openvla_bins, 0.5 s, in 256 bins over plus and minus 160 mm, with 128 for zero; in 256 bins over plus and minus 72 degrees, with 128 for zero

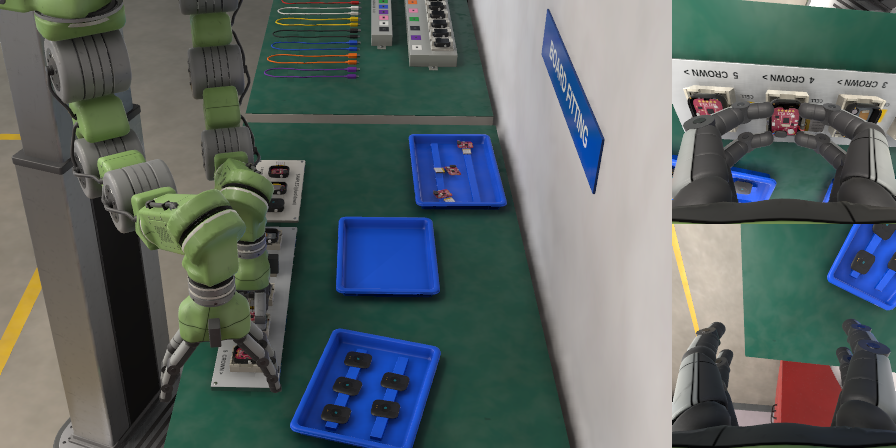R -158 213 1298, 0 83 55, 99 -7 11, 126, tips 18 -74 147, 18 74 147, -18 74 147, -18 -74 147. L -145 165 1648, 0 83 56, -1 -56 83, 24, tips 18 22 130, 18 -18 130, -18 -19 130, -18 20 131. Base. Camera 1883, 0 -83 -55

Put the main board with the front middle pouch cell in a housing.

128 128 128 128 128 128 255 128 128 128 128 128 128 128 128 128 128 128 128 128 128 128 128 128 128 53 128 132 130 128 122 130 128 120 132 128 137 132 128 128 128
